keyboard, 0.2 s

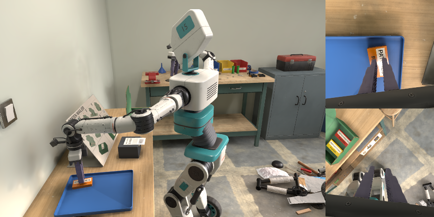R 74 384 1711, -14 99 -4, 77 14 63, 28. L -389 663 859, 0 100 0, -24 0 97, 14. Base. Camera 698, -1 36 93, 100 3 0

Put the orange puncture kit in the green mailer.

L> r18 w1 z40
